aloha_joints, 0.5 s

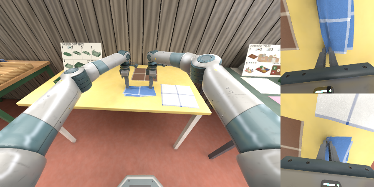R joints 96 8 -109 49 -74 80 -51, 786 -92 18, 0 -1 -100, -100 2 0, 12. L joints 87 11 -84 48 83 -92 -54, 791 110 18, 0 0 -100, -100 2 0, 12. Torso joints 558. Base. Head 0 41. Camera 141 0 511, 75 0 -66, 0 -100 0
[1.512, 0.188, -1.458, 0.842, 1.457, -1.599, -0.946, 0.09, 1.676, 0.144, -1.909, 0.847, -1.284, 1.400, -0.886, 0.09, 0.558, 0.000, 0.000, 0.000, -0.002, 0.722]

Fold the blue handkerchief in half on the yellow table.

[1.514, 0.179, -1.457, 0.818, 1.458, -1.600, -0.960, 0.27, 1.673, 0.135, -1.907, 0.823, -1.282, 1.405, -0.900, 0.27, 0.558, 0.000, 0.000, 0.000, -0.005, 0.722]
